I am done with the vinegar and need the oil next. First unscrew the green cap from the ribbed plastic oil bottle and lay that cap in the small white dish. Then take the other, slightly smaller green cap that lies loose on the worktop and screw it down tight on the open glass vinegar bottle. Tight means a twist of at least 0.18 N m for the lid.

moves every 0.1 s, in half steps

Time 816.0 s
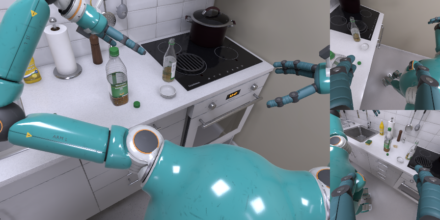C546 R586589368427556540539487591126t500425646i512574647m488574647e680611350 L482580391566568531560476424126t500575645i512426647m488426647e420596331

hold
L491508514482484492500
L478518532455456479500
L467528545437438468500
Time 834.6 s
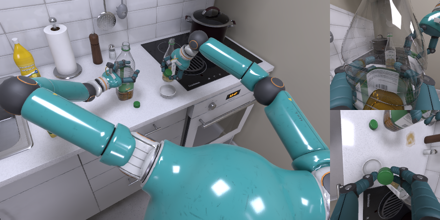C546 R518649453462587532447452570028t500477646i512520647m488523647e596611386 L477641451565501576575510435039t500528644i512471645m488473645e423595350

R502542517462586534500e494520501 L484508500492496489500
R504542516462586534500e495522503 L481510499491496491500
R503540514463586533500 L478512498494496494500
R501544511462584531500 L476518497495498496500
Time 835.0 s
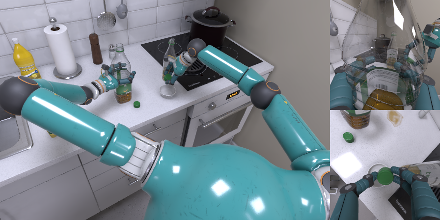C546 R518658456462587532513471595028t500477646i512520647m488523647e595616387 L473644450563500577577501437039t500528644i512471645m488473645e423596350

R499534507466576530500 L476518497
R499530503472564524500 L475522495m500507498
R500518500483538516500 L484516495
Rt500511497i500493498m500489497
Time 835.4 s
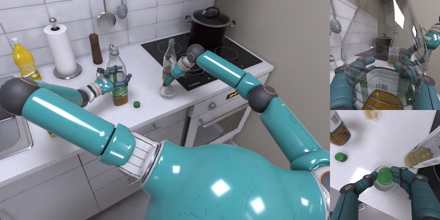C546 R518663457462587532550490586028t500477646i512520647m488523647e595620387 L469647450564500577577501436039t500528644i512471645m488474644e422597351

R500500500t500509497i500495498m500490497
hold
R500504500 L498504501500500500500t500491498i500501500m500505499
R502524499 L500502500t500497499m500502500
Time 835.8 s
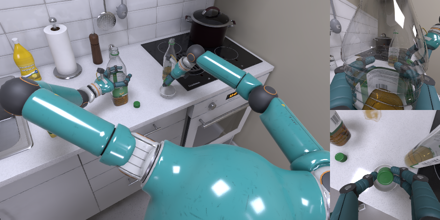C546 R518663456461586532550491586028t500476646i512520646m488523647e595621387 L469647450563500577577501437039t500528644i512470645m488474644e422597351

R504544500 Lt500501500i500499500m500499500
R504548503 Lt500501500i500498500m500498500
R501538502 L500500500t500501500i500496500m500497500
R500520500 Lt500501500i500496500m500496500
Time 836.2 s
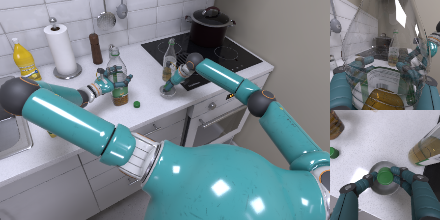C546 R519672457461587532550491586028t500476646i512520646m488523647e596626387 L469647450563500577577501437047t500534644i512468645m488471645e423597351

Lt500511500i500486501m500485501
Lt500522500i500475501m500474501
Lt500532498i500468499m500463499
Lt500539495i500475500m500469499
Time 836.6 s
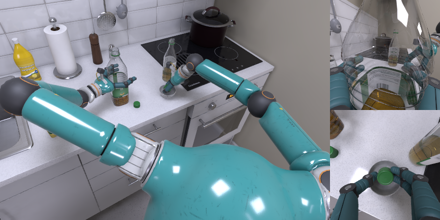C546 R519673457461587532550491586028t500476646i512520646m488523647e596627387 L469647449563500577577501437093t500555645i512444646m488445646e423597351

Lt500532494i500486501m500484501
Lt500514498i500490501m500492501
L499500498t500502501i500495501
L494498492t500496503
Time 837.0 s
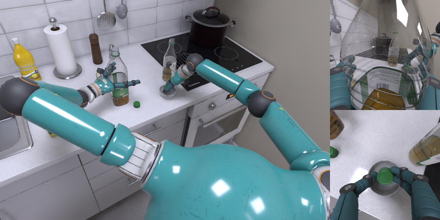C546 R519673457461587532550491586028t500476646i512520646m488523647e596627387 L468647449563500577577501437126t500582642i512425647m488426646e423597351

L483496482t500493503
L471494468t500493503e500482475
L462492454
L455486445
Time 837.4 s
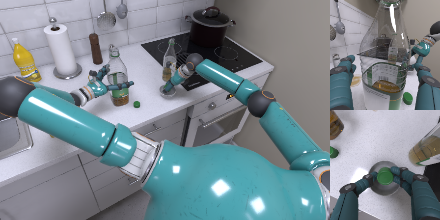C546 R519673457461586532550491586028t500476646i512520646m488523647e596626387 L463646443563500577577501437126t500576645i512426647m488426647e423593346

L455488445
L470490464
R500500500 L489498488
hold
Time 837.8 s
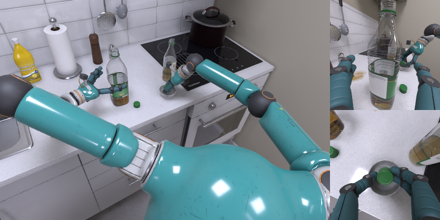C546 R519673456461587532550491586028t500476646i512520646m488523647e596626387 L457644435563500577577501437126t500575645i512426647m488426647e425588341

hold
Rt500507498i500497499m500493498
R500498500t500502500i500499500m500497500
R500496500t500499500i500501500m500501500
R500496500t500498500i500502500m500502500
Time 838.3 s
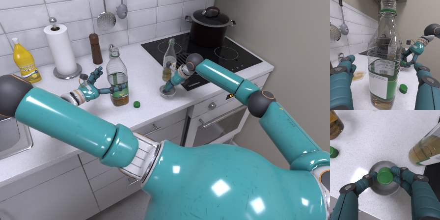C546 R519673457461587532550491586030t500475646i512521646m488524647e596626387 L457644435563500577577501437126t500575645i512426647m488426647e425588342

R500488500t500497500i500503500m500503500
R500476500t500496500i500504500m500504500
R500462500t500492500i500510500m500508500e498472501
R501456497i500509500e499468503 L498494496
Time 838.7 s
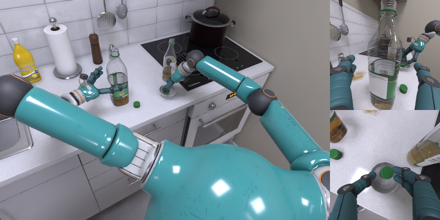C546 R519669456461586532550491586037t500472646i512524646m488527647e596623387 L457644435563500577577501437126t500575645i512426647m488426647e425588342

R501462493498502501500i500507500 L485472485
R501478486 L477444478497500504500
R501480468496500505500 L486416494493504517500
R499480451495500507500 L503402519489506531500
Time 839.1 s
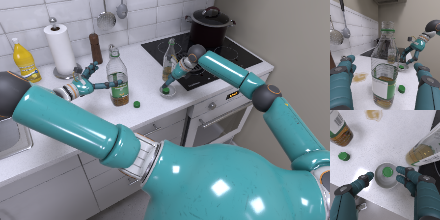C546 R519662453460586531551493586050t500466646i512533646m488533647e600620387 L454634432564505577576503436126t500575645i512426647m488426647e429580335

R497482443496500509500 L526408545490504532500
R492484438498500508500 L544422561491500530500
R490488439498500505500 L556436567493496522500
R489486438498500505500e530492500 L564444570497492515500
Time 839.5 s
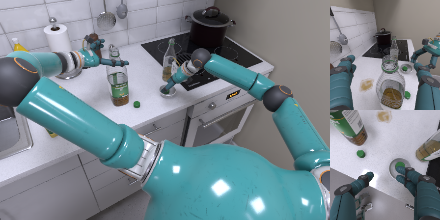C546 R517658440456585530552497586050t500466646i512533646m488533647e609621388 L462617444562524575574514434126t500575645i512426647m488426647e437570334

R491488437e527490499 L573454570500486509500
R492488438501500502500e522492499 L578462570502484504500
R491490441503498501500e518494500 L580476566504482498500
R491488444503498501500 L582482561505480493500
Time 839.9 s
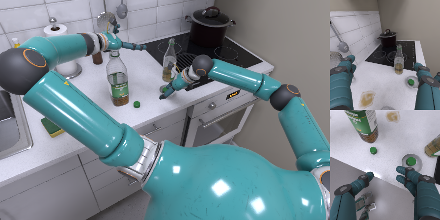C546 R516655427454583531551497586050t500466646i512533646m488533647e614619388 L478608459552526581580518443126t500575645i512426647m488426647e437571342

R492490452503500501500 L575490546506480490500
R493492456503500501500 L568498539506480490500
R493494461503498501500 L570504533505482488500
R494494460503498501500 L573506531506480486500
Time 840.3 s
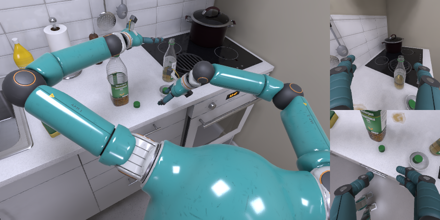C546 R514653417453582532551495586050t500466646i512533646m488533647e616618388 L493607468542520589589513455126t500575645i512426647m488426647e424597356

R497492456504498500500 L583514528506478486500
R498492454 L591522522507478483500
R496492454504500498500e497482499 L592532512507480483500
R495492462504500498500 L581534502504482486500e577610586
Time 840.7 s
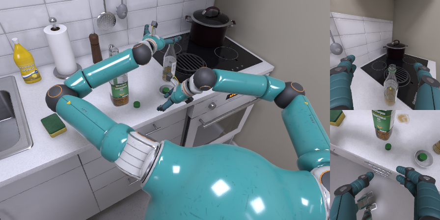C546 R514652408453581535551493586050t500466646i512533646m488533647e616615388 L511611474530511595595503470126t500575645i512426647m488426647e432628381

R497494477 L548522497502488492500e553572549
L517510498
R499500498
hold
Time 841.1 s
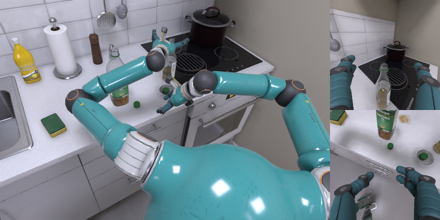C546 R514651405453581536550491586050t500466646i512533646m488533647e615614388 L517614473525509596597500475126t500575645i512426647m488426647e439637388

hold
hold
L498502501
hold
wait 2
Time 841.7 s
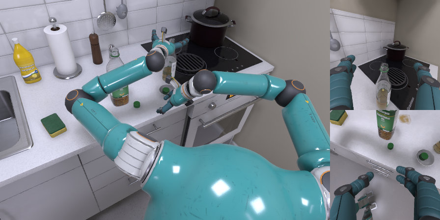C546 R514651405453581535550492586050t500466646i512533646m488533647e615614388 L517614474525509596597500475126t500575645i512426647m488426647e439637388

R480520522507486501500
R459542547514472501500
R445552563517462502500 L498502501
R437550570520458503500
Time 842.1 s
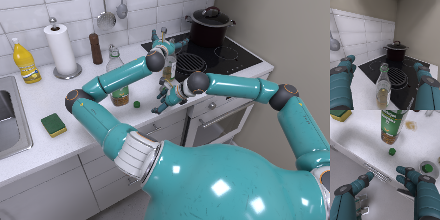C546 R506658413447578533535485593050t500466646i512533646m488533647e612620388 L517615474525509596597500475126t500575645i512426647m488426647e439637388

R431542575517460507500
R428532577513468511500
R432524572504488516500
R443522564497504515500
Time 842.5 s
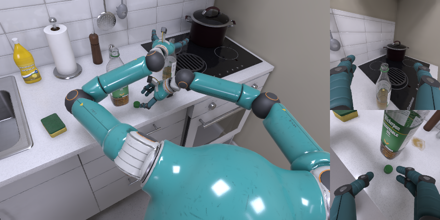C546 R491666428435572525515479597050t500466646i512533646m488533647e599629387 L517615474525509596597500475126t500575645i512426647m488426647e439637388

R468512538497506511500e460510492
R489504513e487500498
R499498503
hold
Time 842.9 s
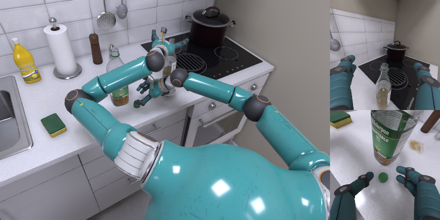C546 R486667432433569526518482597050t500466646i512533646m488533647e594631386 L517614474525509596597500475126t500575645i512426647m488426647e439637388

R498504501t500503499i500497500m500497499
R492528502t500505499m500496499
R487552505t500502500m500497500
R488556504t500504500i500497500m500497500
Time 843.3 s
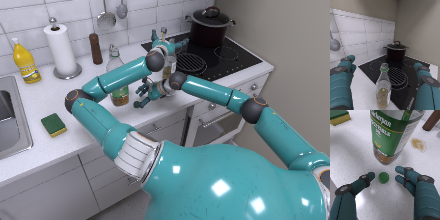C546 R485671433432569526518482597044t500469645i512531647m488531646e592634385 L517614474525509596597500475126t500575645i512426647m488426647e439637388

R495544503t500499500i500499500m500499500
R498526501t500499500m500501500
Ri500501500m500501500
hold
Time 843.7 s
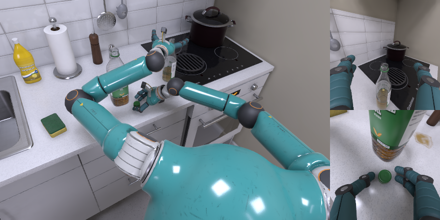C546 R484679433432569526518482597044t500469645i512530647m488530647e590638384 L517614474525509596597500475126t500575645i512426647m488426647e439637388

L500500500
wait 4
Rt500504501m500497501
hold
Rt500504500
Rt500505500m500496500
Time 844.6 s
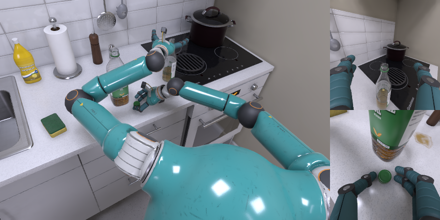C546 R484679433432569526518482597038t500473646i512530647m488527647e590638384 L517614474525509596597500475126t500575645i512426647m488426647e439637388

Rt500505499m500496499
Rt500505500m500496500
Rt500504500m500496500
Rm500496500
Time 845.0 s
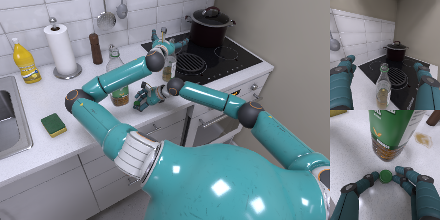C546 R484679433432569526518482597031t500478646i512530647m488523647e590638384 L517614474525509596597500475126t500575645i512426647m488426647e439637388

Rm500495499
Rt500503499m500495499
Rt500504498m500495498
Rt500505498m500495499
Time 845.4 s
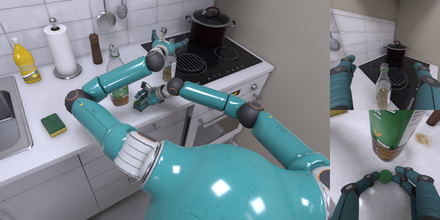C546 R484679433432569526518482597030t500479645i512530647m488522647e590638384 L517614474525509596597500475126t500575645i512426647m488426647e439637388

R504498498t500505498 Lt500495500i500504499m500504500
R514488497 Lt500487500i500512499m500512500
R529478496 Lt500488500m500512500
R552466495509494500500e565482515 Lt500490500i500511500m500511500
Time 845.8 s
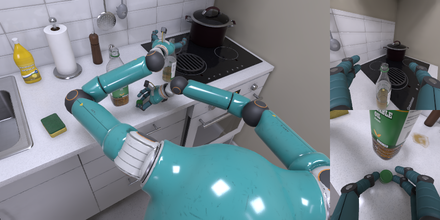C546 R488676433432569526518481596029t500480645i512530647m488523647e594637385 L517614474525509596597500475108t500562645i512437646m488438647e439637388

R572460498515488499500e587482515 L501502502t500493500i500512500m500511500
R584462505520484499500e594486511 L503516505t500495500i500512500m500511500e505524502
R587466510520484499500 L504536512t500495500i500512500m500511500e512550501
R590466516518486500500 L506564524499502498500t500494500i500510500m500511500
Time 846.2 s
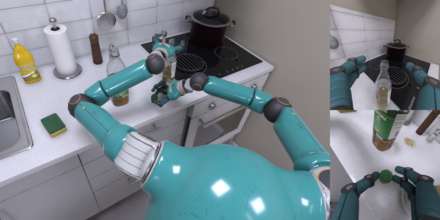C546 R506668435430565529508467594029t500480645i512530647m488523647e614634388 L517620475525509596597500475087t500555646i512452647m488451647e440642388

R594462518514490501500 L509584534t500493500i500505500m500504500
R596460523509494504500 L512598539502502499500t500492500i500504500m500504500e531586490
R598456527503500505500 L514600543t500497500i500501500m500500499
R595452529497506506500 L514594547t500498500i500506500m500506499
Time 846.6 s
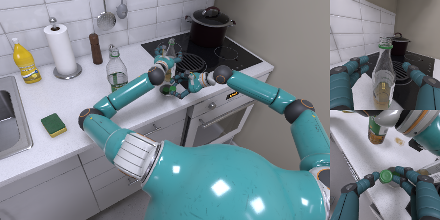C546 R525660440427562530506462592029t500480645i512530647m488523647e632633385 L519638483527509596596500473076t500548646i512456647m488455647e446658386

R590448529490512507500 L516584551i500501500m500502500
R582442531486516508500e546470484 L516572551t500496500
R570438529483518507500 L514558547t500494500i500503500m500503500
R553438524485516506500 L513536541t500487499i500509499m500510499
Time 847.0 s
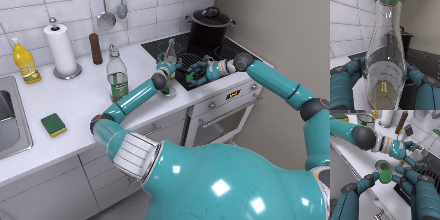C546 R543646447428561533520473594029t500480645i512530647m488523647e643627382 L523654495527509596596500473068t500544646i512459647m488459646e455667387

R537448519488512504500 L511524533500502500500t500499500i500501500m500501500e523504513
R520468512494506501500 L512512518i500496500m500496500e513500511
L503504510500500500500e503498505
R500500504500502500500
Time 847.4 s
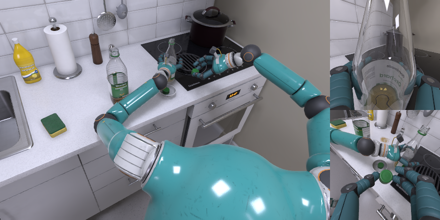C546 R548640449428561533524477594029t500480645i512530647m488523647e644623382 L524656499527508596596500473068t500543646i512459646m488459646e458668389

hold
R500500500500500500500
L500498500
hold
hold
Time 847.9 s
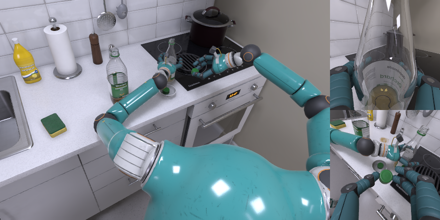C546 R547640449428561533524477594029t500480645i512530647m488523647e644623382 L524656499527508596596500473070t500544646i512457646m488457646e458668389

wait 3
L501500502t500495500i500505500m500505500
L502500504
Lt500495500i500505500m500505500
Lt500495500i500505500m500505500
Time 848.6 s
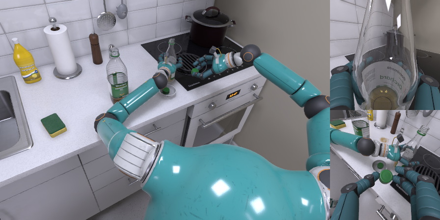C546 R547640449428561533524477594029t500480645i512530647m488523647e644623382 L524656500527508596596500473061t500540646i512462646m488462646e458667389

Lt500495500i500505500m500505500
Lt500495500i500505500m500505500
Lt500495500i500505500m500505500
Lt500495500i500505500m500505500
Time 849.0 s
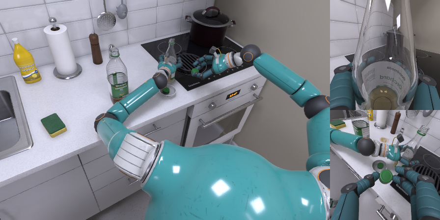C546 R547640449428561533524477594029t500480645i512530647m488523647e644623382 L524656499527508596596500473050t500534646i512467646m488467646e458667389

Lt500495500i500505500m500505500
Lt500494500i500505500m500505500
Lt500494500i500505500m500505500
Lt500494500i500505500m500504500
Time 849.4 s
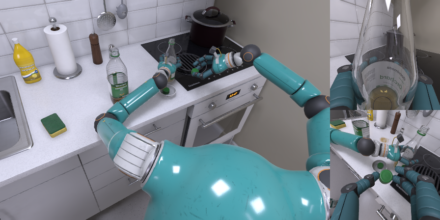C546 R547640449428561533524477594029t500480645i512530647m488523647e644623382 L524656499527508596596500473037t500527646i512473646m488473646e458667389

Lt500494500i500505500m500504500
Lt500494500i500499500m500504500
Lt500494500i500498500m500504500
Lt500494500m500504500
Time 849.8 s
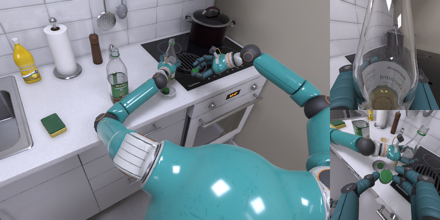C546 R547640449428561533524477594029t500480645i512530647m488523647e644623382 L524656499527508596596500473027t500520646i512475647m488478646e458667389

Lt500494500m500504500
Lt500500499m500501500
Lt500489495i500510498m500508498
Lt500477488i500520494m500517493
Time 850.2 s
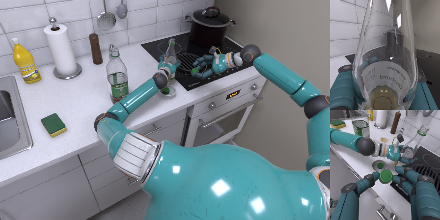C546 R547640449428561533524477594029t500480645i512530647m488523647e644623382 L524656499527508596596500473019t500515644i512475646m488481646e458667389

Lt500470482i500526490m500524489
Lt500476486i500518493
Lt500479488i500509497m500512496
Li500504500m500508499
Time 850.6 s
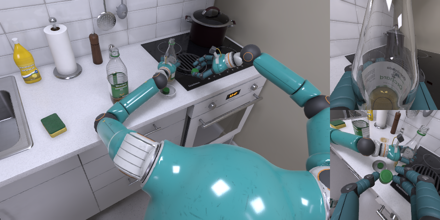C546 R547640449428561533524477594029t500480645i512530647m488523647e644623382 L524656500527508596596500473000t500507641i512491640m488494640e458667389

hold
hold
R493486499511490499500 L504486495
R487466498524480498500 L510470490502504504500
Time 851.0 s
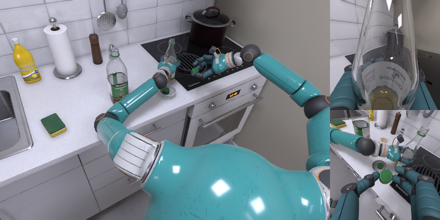C546 R547639449428561533521474594029t500480645i512530647m488523647e644623382 L524656499527509596596500473000t500507641i512490641m488492642e458667389

R483440498534468500500 L525460475513516516500
R483422498541462501500 L538464457523528526500
R481414503542460507500 L550482441533538537500e462476488
R483414511538464512500 L558492435540542542500e463482486
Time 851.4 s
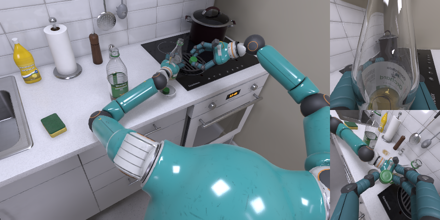C546 R543626449420552529501452588029t500480645i512530647m488523647e640622383 L531649493540501592590517461000t500507641i512490642m488492642e453663388

R486426525530470518500 L557494436541540539500e473488487
R487446532522478520500 L545488444537532530500e482492492
R492470523512488514500 L524486469522518516500e489492497
R498490508506496506500 L510496488507508505500e496492500
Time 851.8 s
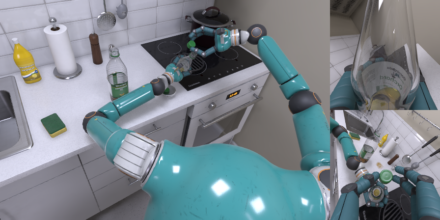C546 R540612453409536520491436576029t500480645i512530647m488523647e632623386 L542647480562491578570551450000t500508641i512490642m488492642e449663386

R500498500
hold
R500504500500502500500
L500498500
